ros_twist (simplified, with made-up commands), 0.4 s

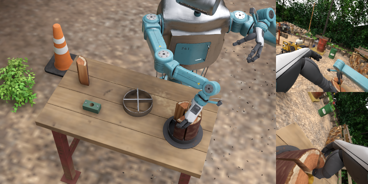R 657 -136 947, -27 -33 -90, 83 -56 -5, 52, tips 15 13 124, 22 80 125, 4 79 125. L 465 138 1208, 31 -82 -49, -95 -29 -11, 96, tips 15 12 123, 21 -106 124, 4 -106 125. Base. Camera 1598 -474 2391, -61 7 -79, 8 100 3

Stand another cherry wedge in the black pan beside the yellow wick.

right_twist: {linear: {x: 0.000, y: 0.001, z: 0.035}, angular: {x: 0.00, y: -0.02, z: -0.02}}
right_gripper: {position: 0.058}
right_thumb: {thumb_x: 0.000, thumb_y: -0.009, thumb_z: 0.000}
right_index: {index_x: 0.001, index_y: 0.006, index_z: 0.000}
right_middle: {middle_x: 0.000, middle_y: 0.005, middle_z: 0.000}
left_twist: {linear: {x: 0.000, y: 0.000, z: 0.000}, angular: {x: 0.00, y: 0.00, z: 0.00}}
left_gripper: {position: 0.096}
left_thumb: {thumb_x: 0.000, thumb_y: 0.000, thumb_z: 0.000}
left_index: {index_x: 0.000, index_y: 0.000, index_z: 0.000}
left_middle: {middle_x: 0.000, middle_y: 0.000, middle_z: 0.000}
cmd_vel: {linear: {x: 0.000, y: 0.000}, angular: {z: 0.000}}
